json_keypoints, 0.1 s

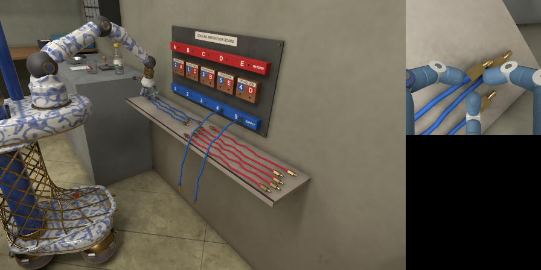R 629 204 795, 7 36 -93, 93 32 20, 25, tips 0 -20 133, 18 10 133, -18 10 132. Base. Camera -50 -1236 1314, 56 69 -46, 79 -61 4
{"arm": {"points": [620.6, 160.7, 906.0, 608.4, 197.3, 790.2, 649.9, 211.4, 799.0], "thumb": [0.0, -20.4, 132.9], "index": [17.7, 10.2, 132.7], "middle": [-17.5, 10.2, 132.2]}, "base": [0.0, 0.0, 0.000]}

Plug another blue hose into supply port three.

{"arm": {"points": [619.8, 167.8, 892.0, 606.9, 202.3, 775.6, 648.6, 217.2, 784.1], "thumb": [0.0, -21.0, 132.9], "index": [17.7, 9.8, 132.8], "middle": [-17.5, 10.5, 132.3]}, "base": [0.2, 0.0, 0.001]}
